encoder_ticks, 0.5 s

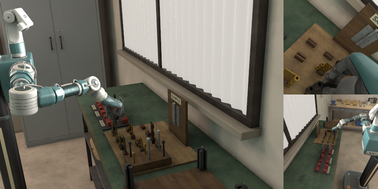R joints 73 90 -79 126 60 -56 45, 453 -323 904, 0 -1 -100, 100 1 0, 0, tips 15 39 125, 24 52 126, 6 52 125, -10 40 59, -21 40 53. Torso joints 633. Base. Camera 187 -1647 1490, 28 90 -33, 95 -31 -6
2878,3073,1145,3484,2736,1406,2557,0,15,39,125,24,52,126,6,52,125,-10,40,59,-21,40,53,633,0,0,2048

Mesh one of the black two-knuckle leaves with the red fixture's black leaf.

2897,3074,1170,3487,2774,1373,2538,0,16,54,119,22,45,123,6,45,122,-10,42,56,-21,41,51,633,0,0,2048
